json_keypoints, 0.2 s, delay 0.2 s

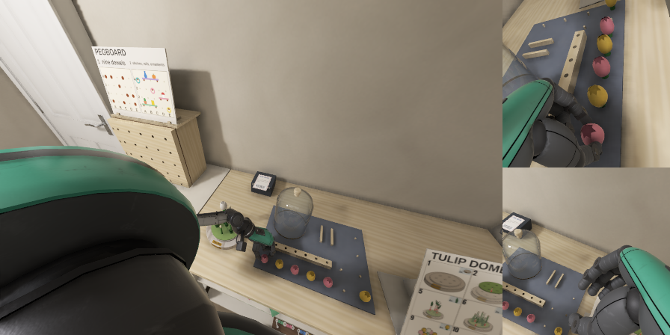R 420 -161 480, -18 38 -91, 91 42 -1, 30, tips 15 24 125, 21 69 126, 4 70 125, -12 70 122, -28 72 109. L 318 219 45, -16 -19 -97, -77 64 0, 10, tips 15 -29 124, 16 -65 125, 6 -44 70, -10 -41 62, -21 -40 56. Base. Head 42 38. Camera 66 58 717, 58 53 -62, 67 -74 0
{"right": {"points": [442.2, -206.5, 588.7, 397.7, -171.7, 479.9, 443.2, -150.6, 479.6], "thumb": [15.0, 24.1, 124.5], "index": [21.0, 69.1, 125.6], "middle": [4.0, 69.5, 125.1], "ring": [-12.4, 70.1, 121.7], "little": [-27.7, 71.8, 109.3]}, "left": {"points": [337.2, 241.6, 161.7, 306.5, 228.5, 45.5, 329.6, 209.0, 45.5], "thumb": [15.3, -29.3, 124.4], "index": [15.9, -65.1, 125.2], "middle": [5.9, -44.0, 70.0], "ring": [-9.6, -40.7, 62.0], "little": [-20.7, -39.5, 56.1]}, "base": [0.0, 0.0, 0.000], "head": [0.733, 0.665]}

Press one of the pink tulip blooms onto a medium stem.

{"right": {"points": [442.2, -206.6, 588.7, 397.8, -171.7, 479.9, 443.2, -150.7, 479.6], "thumb": [15.1, 24.0, 124.5], "index": [21.0, 69.4, 125.8], "middle": [4.1, 68.9, 125.1], "little": [-27.6, 71.6, 109.3]}, "left": {"points": [337.3, 241.6, 171.0, 310.5, 225.1, 54.7, 325.8, 212.2, 54.7], "thumb": [16.1, -41.3, 121.2], "index": [17.3, -54.1, 122.0], "middle": [6.0, -44.1, 65.7], "ring": [-9.5, -41.1, 57.8], "little": [-20.6, -39.3, 53.8]}, "base": [-0.1, -0.2, 0.000]}
